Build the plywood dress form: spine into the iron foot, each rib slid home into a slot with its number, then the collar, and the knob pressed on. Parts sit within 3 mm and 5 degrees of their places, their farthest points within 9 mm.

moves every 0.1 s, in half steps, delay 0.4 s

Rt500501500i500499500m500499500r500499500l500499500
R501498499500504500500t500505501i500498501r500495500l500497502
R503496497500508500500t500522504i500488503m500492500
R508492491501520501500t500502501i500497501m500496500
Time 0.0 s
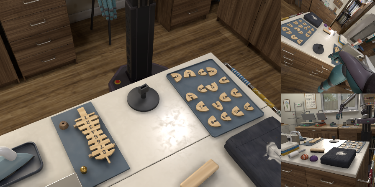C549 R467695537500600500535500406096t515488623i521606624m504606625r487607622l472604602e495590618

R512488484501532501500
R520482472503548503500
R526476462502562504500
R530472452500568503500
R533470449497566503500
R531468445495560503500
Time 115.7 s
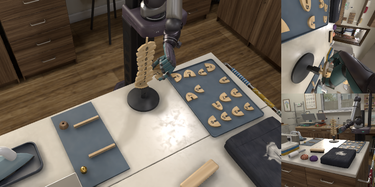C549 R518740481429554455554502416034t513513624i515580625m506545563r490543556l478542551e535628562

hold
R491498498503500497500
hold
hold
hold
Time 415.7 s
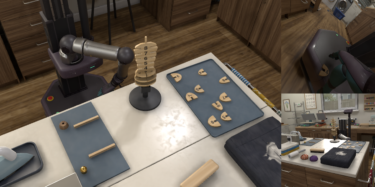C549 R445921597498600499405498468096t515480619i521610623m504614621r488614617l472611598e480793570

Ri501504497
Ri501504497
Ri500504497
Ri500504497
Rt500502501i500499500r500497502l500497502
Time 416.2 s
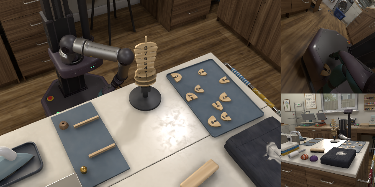C549 R446924596497600499406497467096t515480619i520610623m504614621r488614617l472611598e480795570

Rt500506502i500497500m500498500
Rt500505503i500498501m500495503r500494503l500495504
Rm500496503
Rt500502502m500496503
Ri501500500m499500500r500498501
Rt500505501i500497501m500498500
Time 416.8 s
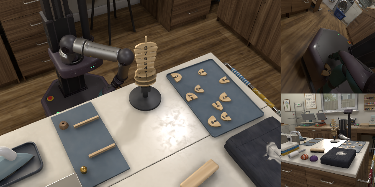C549 R446924596498600499406497467096t515484620i521604625m504612621r488612619l472608600e480795570

Rt500502501i500499500m500499500
Rt500505502i500498501m500498501r500496500l500499501
Rt500502501m500497501
Rt500503501i500495501m500496501r500495500l500496502
Rt500504500m500496500r500496500l500499501
Rm500495500
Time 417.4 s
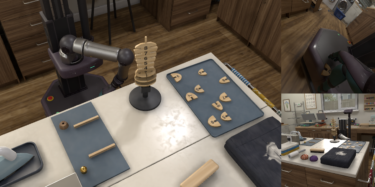C549 R446924596498600499406497467096t515488623i521604625m504608624r488607621l472603603e480795570

Rt499502501m500499500l500499501
Rt499507502i500496501m500497501
Rt500501500i500500499m500498500
Rt500503499i500497499m500495500r499496500l500498501
Rt500501499m500496500
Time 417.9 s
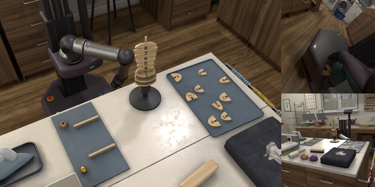C549 R446924596498600499406497467091t516494624i521599626m504602625r488600621l472601604e480795570

Rt500502500i500498500m500498500r500497500l500498501
Rm500498500
Ri500498500m500500499r500496500l500496502
Rt500505501i500496501m500499500
Rt500504500i500497500m500496500
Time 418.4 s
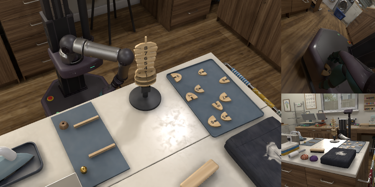C549 R446924596498600499406497467083t515498624i521595625m504597625r487596621l472598606e480795570

Rt500502500i500498500m500498500
Rt500506500i500497500m500498500
Rt500499500i500499500
Rt500504500i500497500m500497500r500496500l500497501
Rt500503500m500495500
hold
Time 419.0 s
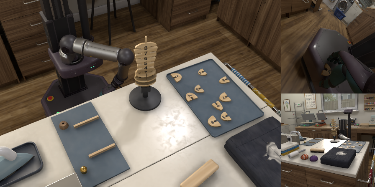C549 R446924596498600499406497467076t515501625i521591626m504594625r487592621l472594608e480795570

Rt500499500m500499500
Rt500505500i500497500m500499500
Rt500502500i501500500
Rt500503500i500499500
Rt500501500i500502500
Rt500503500i500498500m500499500r500496500l500496500
Ri500497500m500496500
Rt500504500l500498500
Rt500504500
Rt500501500i500499500
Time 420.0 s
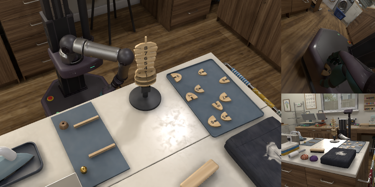C549 R446924596498600499406498467068t515505625i521587625m504588625r487588621l472590609e480795570

Rt500506500i500497500m500498500
Rt500502500i500499500m500499500
Rt500507500i500498500m500498500
Rt500505500i500498500m500497500r500496500l500496500
hold
Ri500498500m500499500
Rt501507500i500496500m500498500
Rt500502500i500499500m500499500
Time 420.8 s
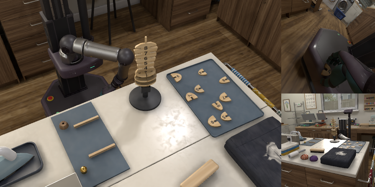C549 R446924596498600499406498467060t515508625i521582625m504583625r487585621l472587609e480795570

Rt500506500i500498500m500498500
Rt500501500i500502500m500501500
hold
hold
Rt500505500i500495500m500495500r500495500l500494500
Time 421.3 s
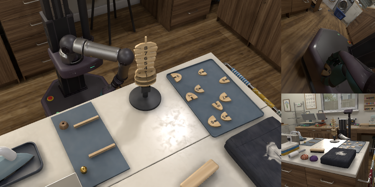C549 R446924596498600499406498467050t515513625i521578625m504579625r487581621l472583609e480795570

Ri500495500m500495500
Ri500495500m500495500r500495500l500494500
Rt500505500i500495500m500495500r500495500l500494500
Ri500495500m500495500r500495500l500494500
Rt500506500i500494500m500495500r500495500l501494500
Rt500501500i500499500m500495500r500495500l501495500
Rm500495500r500495500l500495500
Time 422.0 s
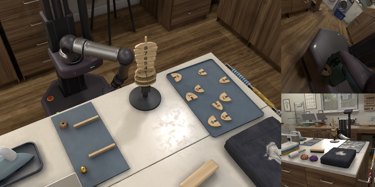C549 R446924596498600499406498467044t515515625i521574626m504575625r487575621l472576609e480795570

Rm500495500r500495500l500495500
Rt500505499i500497499m499500500r500496500l500498500
Rt501510498i500495499m500500499r500497500
Rt501514498i500494499m500499499
Ri500494499m500497499
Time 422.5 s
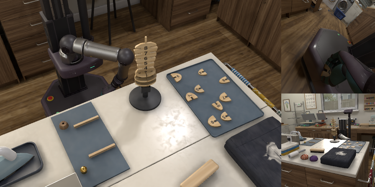C549 R446924596498600499406498467039t515515625i521571626m504567625r487567621l472567609e480795570

Ri500493499
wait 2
R499496499
R499490499
R500482500
R500476500
R500476500i500495499m500498500r500497500l500497500
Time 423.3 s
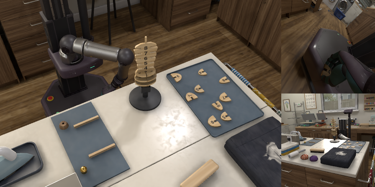C549 R446924596498600499406497467036t515518624i521571626m504567625r488563621l472565609e480795570

R499478499t500505499i500495499m500497500
R500484500t500506499
Rl500499500
hold
hold
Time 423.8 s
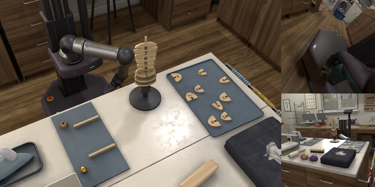C549 R446921596498600499406497467024t516526623i521566625m504565624r487563621l472565609e480793569

hold
R504498498500496500500
R515498495500492500500
R533498490500482500500
R554498484500474500500
R575496479500466500500
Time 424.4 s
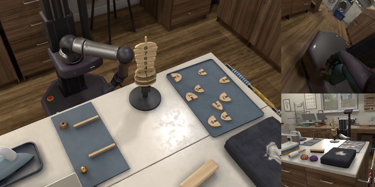C549 R446919596498600499406497467022t515527624i521566625m504562624r488560621l472562609e480791569

R591496474499458499500e507490528
R600496469499454499500e507486528
R604496467499450499500e507488531
R607494467500450500500e506492524
R609494469500450500500e506494524
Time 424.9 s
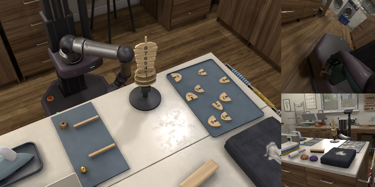C549 R453919594497600499410497456022t515527624i521566625m504562624r488560621l472562609e480790570

R609494469500450500500
R607494467499450499500
R607494467499450499500
R607494467500450497500
R607494467500450497500
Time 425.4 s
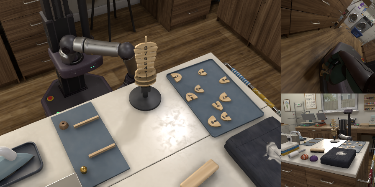C549 R475918587498600498431497428022t515527624i521566625m504562624r488560621l472562609e482788575

R604494467499450499500
R596494471499454499500
R585494474500460500500
R564496480500470500500
R545496486500478500500
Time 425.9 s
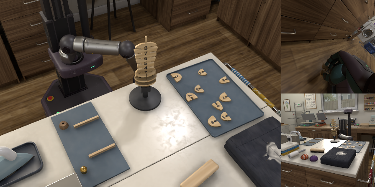C549 R496917581499600498458498409022t515527624i521566625m504562624r488560621l472562609e482787578

R525498493
hold
R504498498
hold
R500498500500500497500
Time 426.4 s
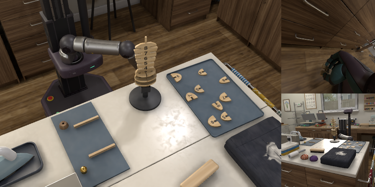C549 R509917577499600498479497402022t515527624i521566625m504562624r488560621l472562609e482788578

hold
hold
hold
hold
R499504499e500504503
R499512499e500512503
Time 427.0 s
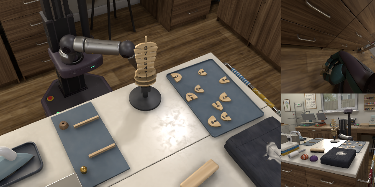C549 R511917576500600497481498402022t515527624i521566625m504562624r488560621l472562609e482788579

R497524500e500526503
R499538501e500540503
R499552501e500554503
R500562500e500564500
R500574500e500574503
R500574500e501578501
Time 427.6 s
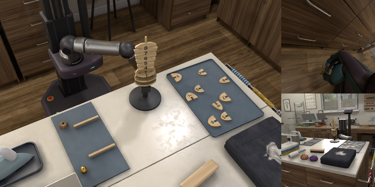C549 R511918576500600497481498402022t515527624i521566625m504562624r488560621l472562609e482789579

R500568500e501572501
R500556500e500558500
R500550500500500500500e500554500
R500552500e500556500
R500556500e499558501
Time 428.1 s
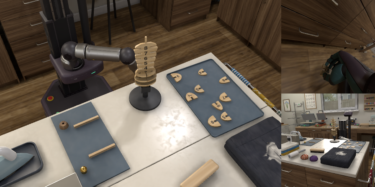C549 R511931576500600498481498402022t515527624i521566625m504562624r488560621l472562609e483801579

R497560500e500562500
R499558499e500560500
R499554501e500558500
R500554500e500558500
R500556500e500560500
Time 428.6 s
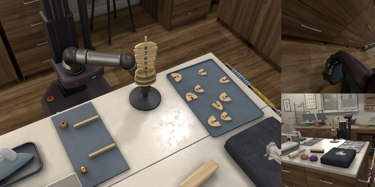C549 R511943576500600498481498402022t515527624i521566625m504562624r488560621l472562609e483813579

R500560500e500564500
R500562500e500564500
R500560500e500562500
R500558500e500560500
R500554500e500556500
